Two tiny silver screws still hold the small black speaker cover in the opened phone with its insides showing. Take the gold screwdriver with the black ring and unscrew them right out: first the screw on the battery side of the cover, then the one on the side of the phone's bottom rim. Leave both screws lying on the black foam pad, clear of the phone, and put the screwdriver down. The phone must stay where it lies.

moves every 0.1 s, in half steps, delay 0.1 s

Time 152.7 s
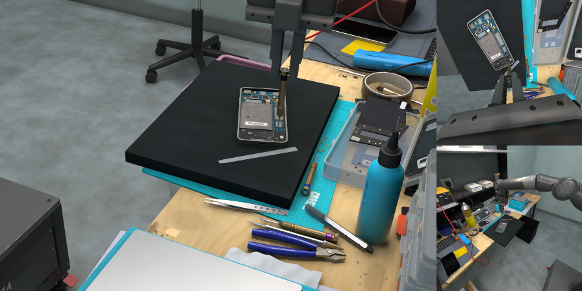C534 R526598443500600500593500464013e431531474

R500498500500612500500
R500500500500612502500
R500498498500614502500
R500500498500614502500
R500500498500612500500
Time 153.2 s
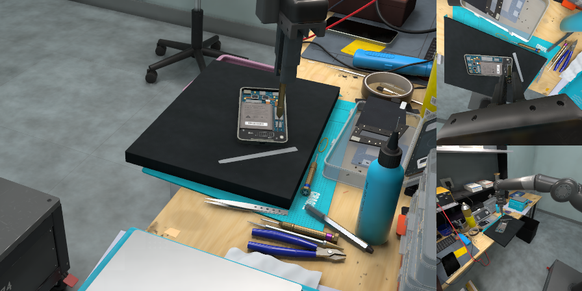C534 R526598443500600500506500400013e433531478

R499500498500612500500
R498498500500614500500
R498500500500614500500
R499500498500612502500
R498500500500612502500
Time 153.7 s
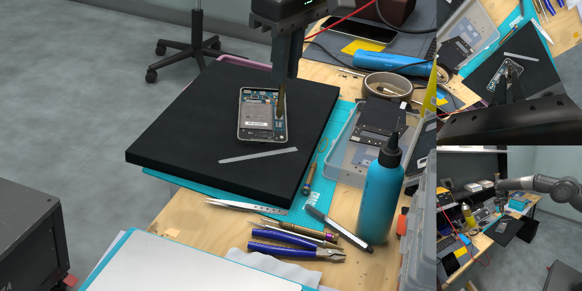C534 R526598442500600500423500437013e434530481

R500500502500614500500
R498498500500614500500
R498500500500612500500
R500500502500612500500
R500498500500614502500
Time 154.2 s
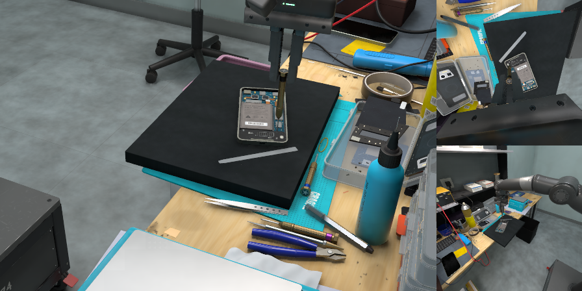C534 R526598443500600500406500535013e435530484

R498498500500614502500
R498500501500612502500
R500500502498606500500
R500500500498568500500
hold
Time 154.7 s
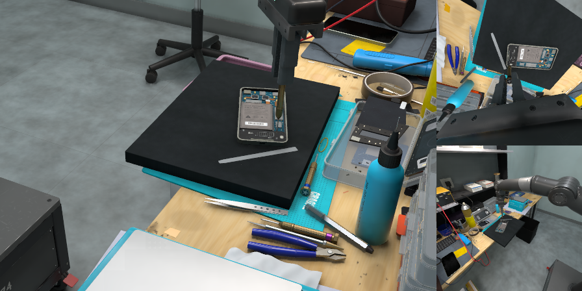C534 R526598443500600500478500598013e436530487

hold
hold
R500506500
R500512498
R500514498
R500510500500502500500
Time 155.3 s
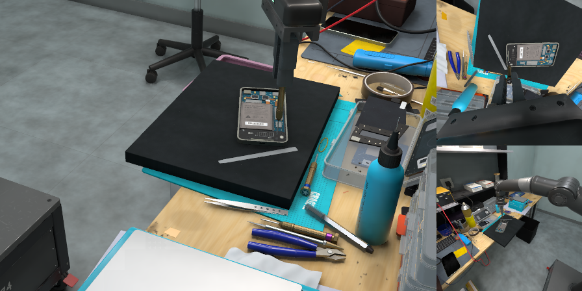C534 R526599443500600500482500598013e436530488

R500506500
R500502500
hold
hold
R500498500
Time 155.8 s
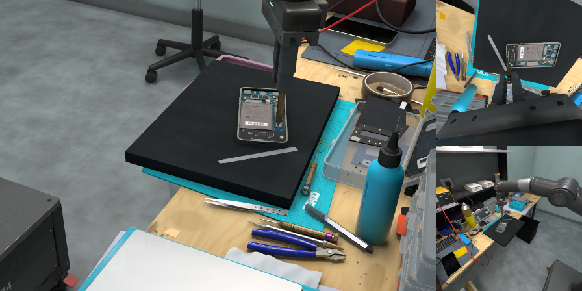C534 R526600442500600500483500598013e437531488

R500496500
R500494502
R501496502
R501502502
R500508500
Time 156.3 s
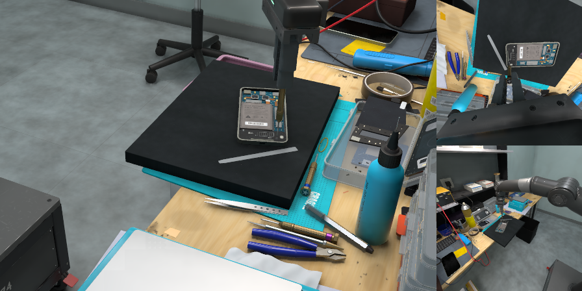C534 R526600443500600500483500598013e437531488

hold
hold
R500502500502454500500
R500502498502406500500
R499502498500388498500
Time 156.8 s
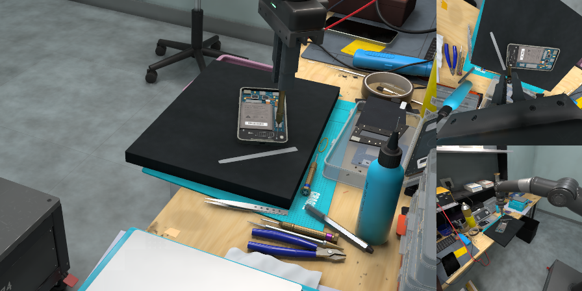C534 R526600443500600500461500592013e437531487

R499502498500386498500
R499502498500386500500
R500502498500386500500
R500502500500386500500
R500502500500386500500
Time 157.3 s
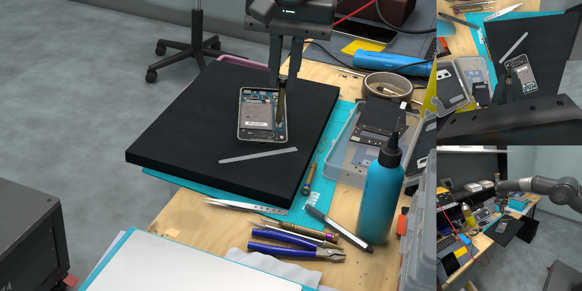C534 R526600442500600500400500502013e435530483

R500502500500386500500
R500502500502386500500
R500502500502386500500
R500502500500388500500
R500502500500388498500
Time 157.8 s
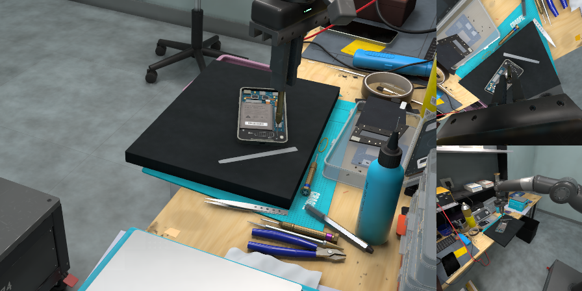C534 R526600442500600500440500420013e434531480

R500502500500386498500
R500502500500386500500
R500502502500386500500
R500502500500386500500
R500502502500386500500
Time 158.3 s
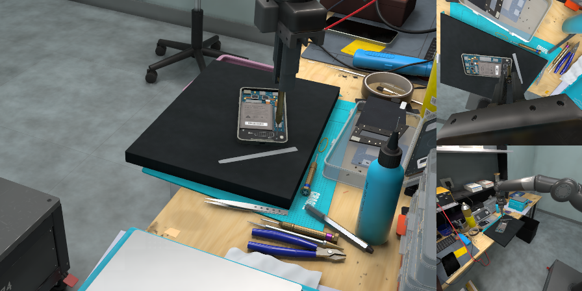C534 R526601442500600500549500413013e432531476

R500502502500388500500
R500502500500388498500
R500502500500386498500
R498502501500386500500
R498502501500386500500
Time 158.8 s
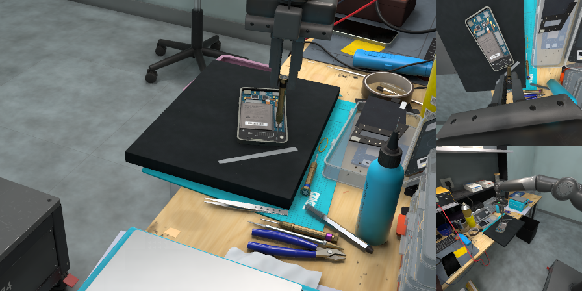C534 R526601443500600500599500488013e431531474

R498502500500388500500
R498502500500388500500
R498500500502394499500
R498490500502432500500
R498482500
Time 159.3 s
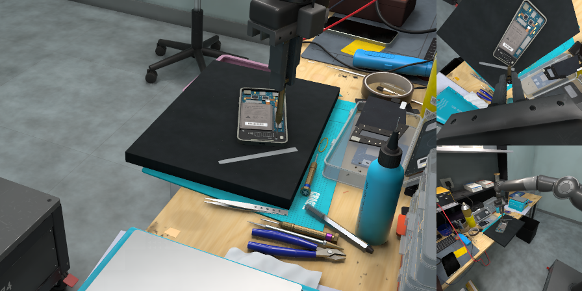C534 R526601443500600500565500576013e430532470

R500484500
hold
R500498500
hold
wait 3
R492498498498522500500
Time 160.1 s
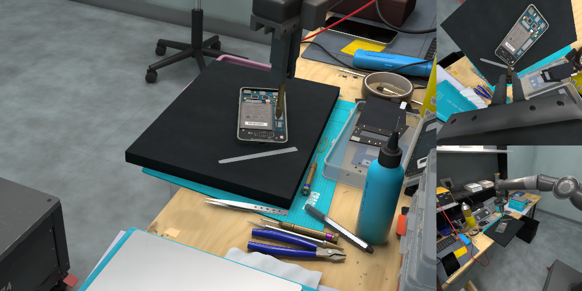C534 R526598443500600500562500579013e430531470

R483496494497548497500
R473494492497572497500
R467494490496590499500
R465494490496598499500
R465496490494600501500
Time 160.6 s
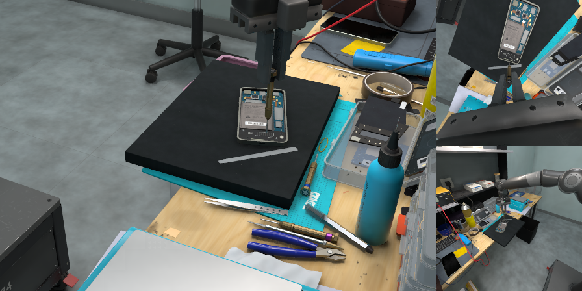C534 R520597441501600497595500531013e424520471

R468498488495600503500
R472500487495600503500
R473500485495600505500
R473502485495600505500
R471502483497600505500
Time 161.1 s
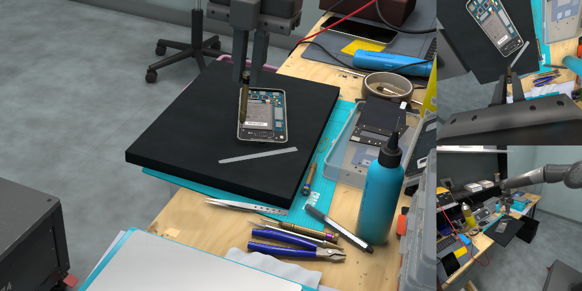C534 R512597438495600494587501451013e423515475

R471502483497600505500
R472506481497600505500
R472508479497600505500
R471512477499596506500
R471516477499590506500
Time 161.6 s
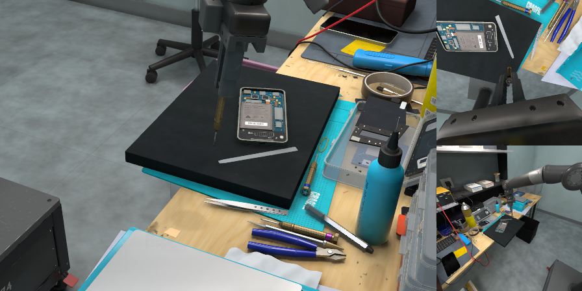C534 R505599433488599499512501401013e424516476

R474516481501572506500
R480510487501552504500
R490504491500528502500
hold
hold
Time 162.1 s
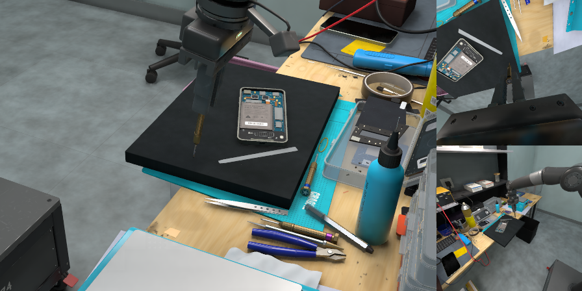C534 R499602428486599507456500410013e424518474

hold
R506502499500500498509
R511506496
R521510489499500496500
R530512485496500491500
R538516480493500488500
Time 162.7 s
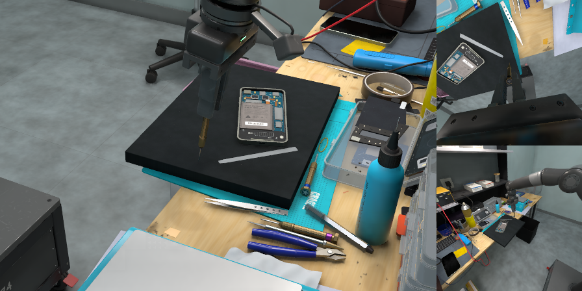C534 R502603427487599507455500410013e425520473

R544524478493500486509
R545536476493500486509
R542544477493500488509
R537546482496500491500
R528544484499500496509
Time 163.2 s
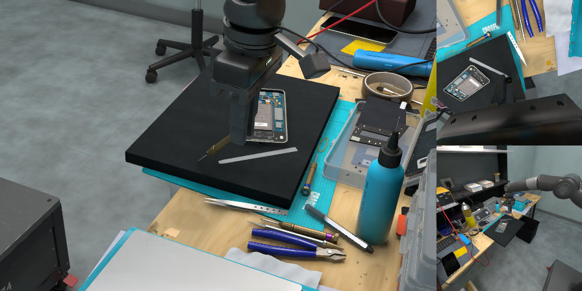C534 R514611421499600500456500410014e430533470

R519542488
R516540492500500500509
R512538495
R507538496
R505524497
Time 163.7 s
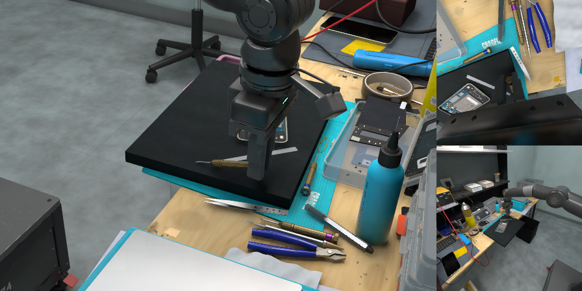C534 R518622419500600501455500410014e433546467

hold
hold
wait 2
R500500502500500500510
R500500500500500500505
hold
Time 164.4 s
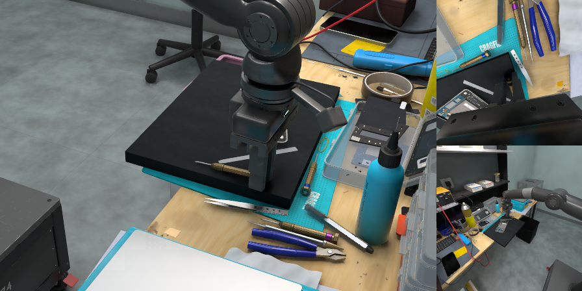C534 R519625418500600500455500410014e433547467

hold
hold
hold
hold
hold
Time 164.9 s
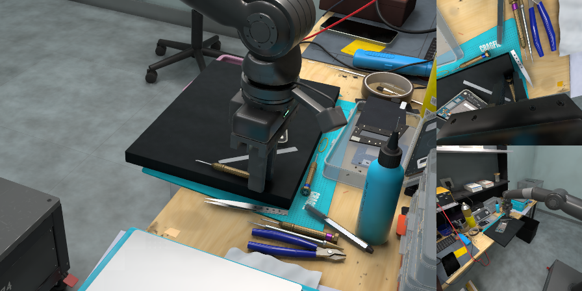C534 R519625418500600500456500410019e433548467

R500478502
R500460508500498500500
R497466538498484500500
R491486572500468500500
R489496590500462500500
R487500589500462500500
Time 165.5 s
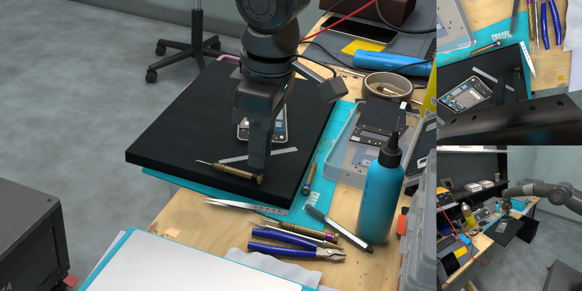C534 R518619426500600500466500406019e432535472

R489502580500468500500
R491504566500474500500
R493506548500482500500
R497506532500490500500
R498506516
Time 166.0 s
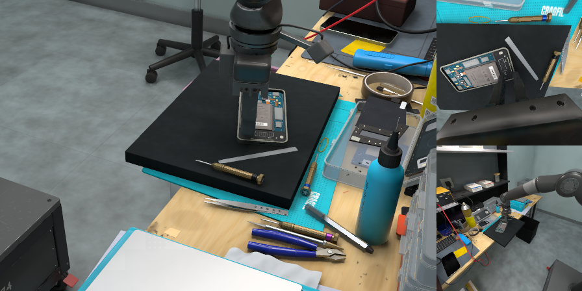C534 R515620445501600500493500400019e430522481

R499502506
hold
hold
R500500500500500500497
R500504500500500500496
R498508500
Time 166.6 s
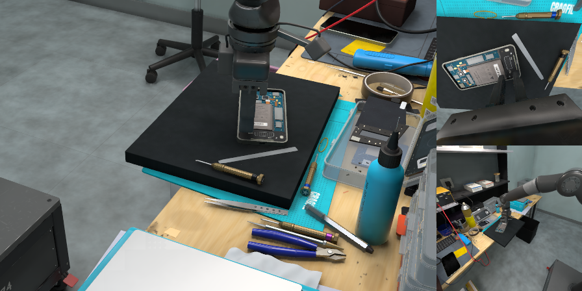C534 R515621447500600500494500400019e430521481

R498508500
R500506500500500500497
hold
R500502500500500500497
hold
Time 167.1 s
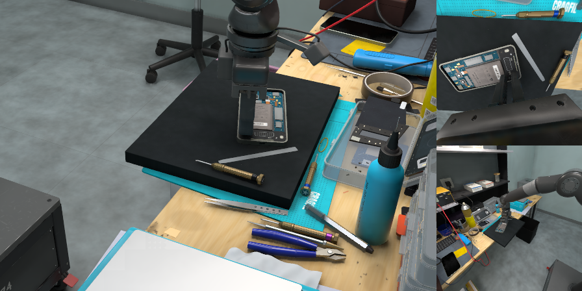C534 R515622447500600500494500400008e430522481

R500502500500500500503
R500502500
hold
R500502502
hold
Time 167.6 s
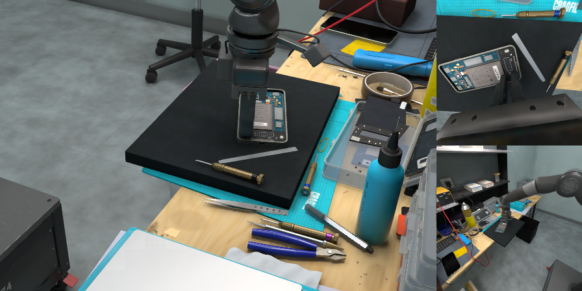C534 R515623447500600500494500400010e430522481

R500502500
R500500500
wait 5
R498500500500500500497
hold
hold
R500500500
R500500500500500500497
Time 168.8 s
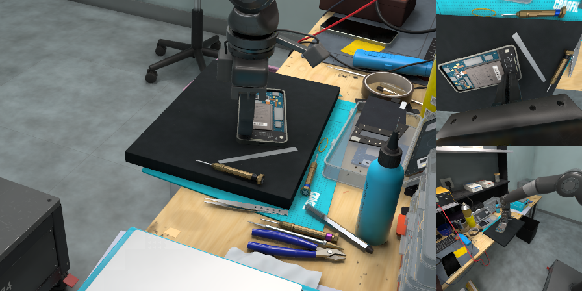C534 R515623447500600500494500400005e430522481

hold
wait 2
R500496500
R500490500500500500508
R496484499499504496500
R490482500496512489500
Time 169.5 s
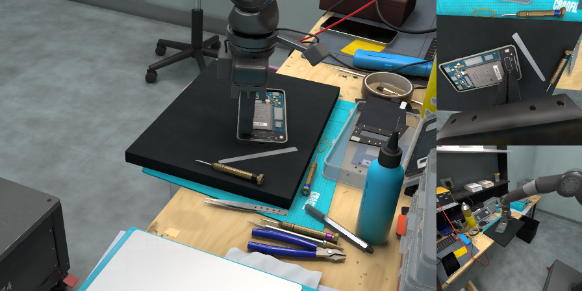C534 R515622447500600500494500400001e430521481

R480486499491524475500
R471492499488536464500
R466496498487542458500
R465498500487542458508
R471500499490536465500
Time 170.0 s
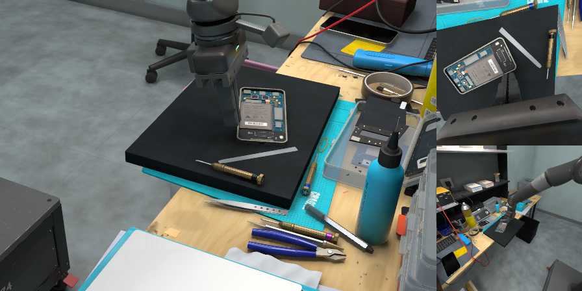C534 R509620447524597490469497405002e421505486

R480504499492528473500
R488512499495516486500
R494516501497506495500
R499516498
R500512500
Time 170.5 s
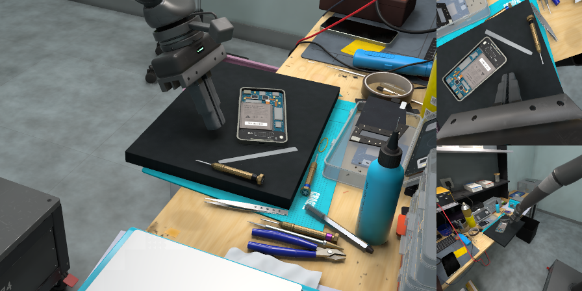C534 R504622447539589477450500414003e418499493

hold
hold
hold
hold
hold
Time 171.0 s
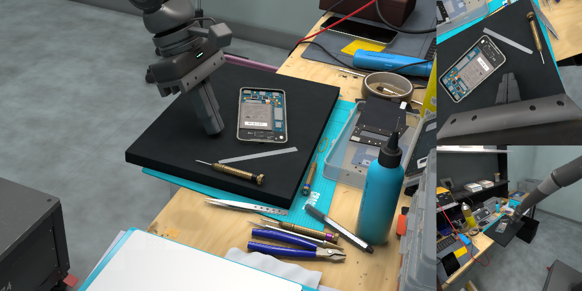C534 R504623447539589477450500414000e419500493

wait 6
R500500500500500500513
hold
hold
hold
hold
hold
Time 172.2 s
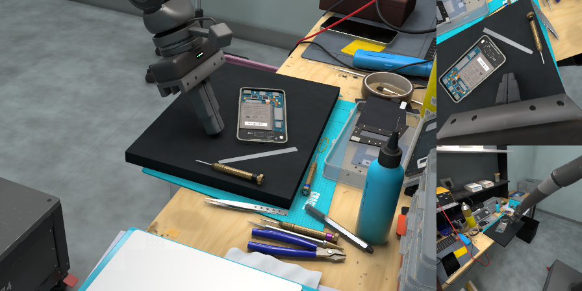C534 R504623447539589477450500414000e419500493

hold
hold
hold
hold
R502488500505514503497
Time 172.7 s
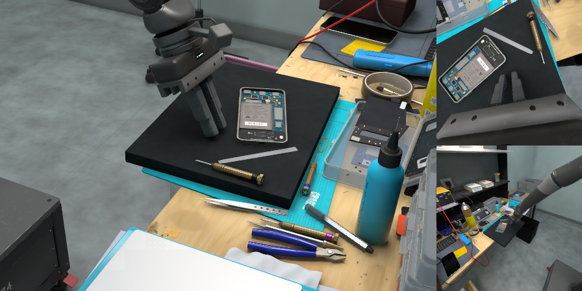C534 R504623447539589477450500414013e419500493

R509478498513532507500
R523482497518546510500
R537492492523558514500
R547496493525562514497
R549496491525564514500
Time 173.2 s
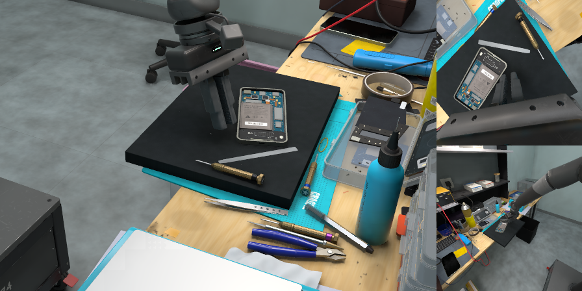C534 R508620446525594479425505434010e425505500

R547496491525564514504
R547498491526562512500
R542500489522554511500
R537502490518546510500
R530504493513534507500
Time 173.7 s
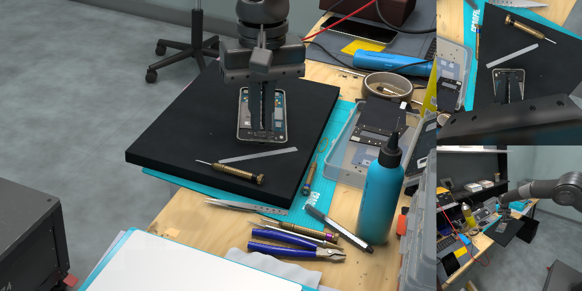C534 R521619444505600493401504486007e437527496

R524508493509524504500
R513506497506512501500
hold
hold
hold
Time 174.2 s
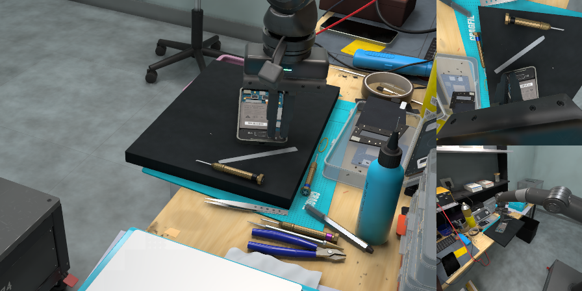C534 R526621443500600500400500505007e440540489

R501500502500500500500
R501504506
R498506508
R499506506
R499506504
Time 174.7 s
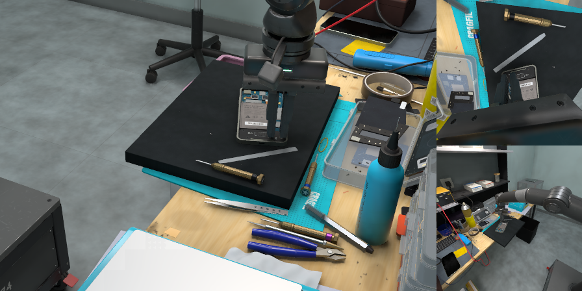C534 R526622444500600500400500505007e440539490

hold
R500502500
R500502498
hold
R500502500
